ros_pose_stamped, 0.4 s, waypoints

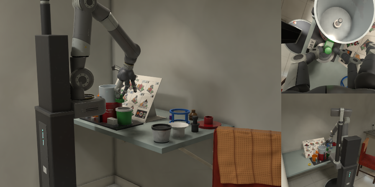R 364 113 927, -9 34 -94, 89 45 7, 32, tips 0 -29 176, 30 117 163, 0 26 178, -30 120 161. Base. Camera -756 -1759 1317, 55 82 -17, 83 -56 -1
pose: {position: {x: 0.3643, y: 0.1135, z: 0.9271}, orientation: {x: -0.512, y: -0.840, z: -0.123, w: 0.129}}
gripper: {position: 0.0317}
thumb: {thumb_x: 0.0000, thumb_y: -0.0287, thumb_z: 0.1756}
index: {index_x: 0.0303, index_y: 0.1173, index_z: 0.1626}
middle: {middle_x: 0.0000, middle_y: 0.0264, middle_z: 0.1778}
ring: {ring_x: -0.0303, ring_y: 0.1197, ring_z: 0.1612}
base: {forward: 0.0000, left: 0.0000, turn_left: 0.000}

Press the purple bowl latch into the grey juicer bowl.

pose: {position: {x: 0.3682, y: 0.1086, z: 0.9280}, orientation: {x: -0.516, y: -0.838, z: -0.123, w: 0.128}}
gripper: {position: 0.0321}
thumb: {thumb_x: 0.0000, thumb_y: -0.0287, thumb_z: 0.1752}
index: {index_x: 0.0303, index_y: 0.1241, index_z: 0.1579}
middle: {middle_x: 0.0000, middle_y: 0.0261, middle_z: 0.1780}
ring: {ring_x: -0.0303, ring_y: 0.1247, ring_z: 0.1572}
base: {forward: 0.0000, left: 0.0000, turn_left: 0.001}
